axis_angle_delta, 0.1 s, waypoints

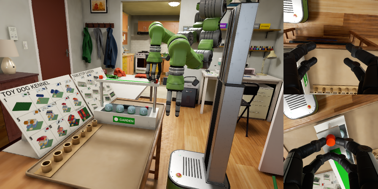R 353 328 272, 1 2 -100, 25 97 3, 14, tips 18 -14 145, 18 15 145, -18 4 145, -18 -5 145. L 222 559 198, 0 0 -100, -4 100 0, 60, tips 18 38 146, 18 -38 146, -18 -38 146, -18 38 146. Base. Camera 200 1218 453, 23 -93 -29, -97 -25 3

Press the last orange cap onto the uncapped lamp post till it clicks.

right position: -0.3 -0.5 -2.0; rotation: -0.74 0.66 -0.12 1.5; gripper: 0.1; thumb: 0.0 3.2 -2.0; index: 0.2 -4.5 -3.2; middle: 0.0 -4.1 -3.5; ring: 0.0 4.1 -3.5
left position: 0.1 0.0 0.0; rotation: 0.64 -0.73 0.23 0.4; gripper: 6.0; thumb: 0.0 0.0 0.0; index: 0.0 0.0 0.0; middle: 0.0 -0.1 0.0; ring: 0.0 0.1 0.0
base: 0.0 0.0 0.0
